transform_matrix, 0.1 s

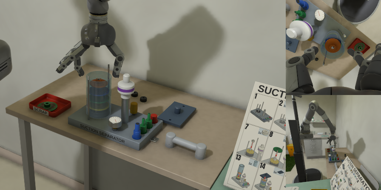R 452 -230 197, 0 0 -100, -25 97 0, 95, tips 0 -61 176, 30 125 157, 0 57 178, -30 124 157. Base. Camera -741 -644 782, 86 18 -47, 24 -97 6
matrix: -0.968 -0.250 0.001 0.452 -0.250 0.968 -0.005 -0.230 0.000 -0.005 -1.000 0.197; gripper: 0.095; thumb: 0.000 -0.061 0.176; index: 0.030 0.125 0.157; middle: 0.000 0.057 0.178; ring: -0.030 0.124 0.157
base: 0.000 0.000 0.000

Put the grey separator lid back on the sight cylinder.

matrix: -0.976 -0.216 0.001 0.460 -0.216 0.976 -0.005 -0.248 0.000 -0.005 -1.000 0.224; gripper: 0.075; thumb: 0.000 -0.052 0.176; index: 0.030 0.125 0.156; middle: 0.000 0.045 0.178; ring: -0.030 0.125 0.157
